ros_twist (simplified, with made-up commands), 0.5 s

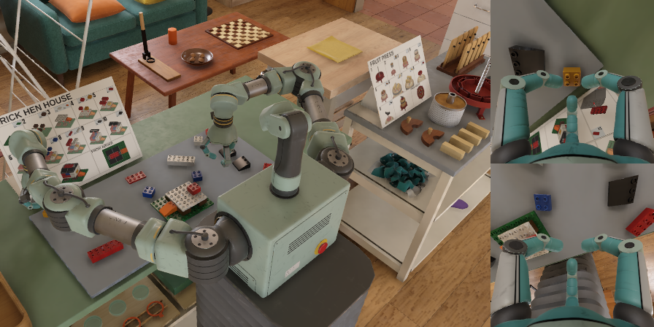R 419 -156 966, 2 0 -100, -80 -60 -2, 32, tips 0 -24 133, 21 12 133, -21 12 133. L 656 340 896, 0 0 -100, 29 96 0, 32, tips 0 24 132, 21 -12 132, -21 -12 133. Base. Camera -456 632 1965, 53 -54 -65, -68 -73 6

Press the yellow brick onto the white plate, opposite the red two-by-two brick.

right_twist: {linear: {x: -0.023, y: -0.221, z: -0.008}, angular: {x: 0.00, y: 0.02, z: -0.67}}
right_gripper: {position: 0.032}
right_thumb: {thumb_x: 0.000, thumb_y: 0.000, thumb_z: 0.000}
right_index: {index_x: 0.000, index_y: 0.000, index_z: 0.000}
right_middle: {middle_x: 0.000, middle_y: 0.000, middle_z: 0.000}
left_twist: {linear: {x: 0.000, y: -0.003, z: 0.000}, angular: {x: 0.00, y: 0.00, z: 0.00}}
left_gripper: {position: 0.032}
left_thumb: {thumb_x: 0.000, thumb_y: 0.000, thumb_z: 0.000}
left_index: {index_x: 0.000, index_y: 0.000, index_z: 0.000}
left_middle: {middle_x: 0.000, middle_y: 0.000, middle_z: 0.000}
cmd_vel: {linear: {x: 0.000, y: 0.000}, angular: {z: 0.000}}
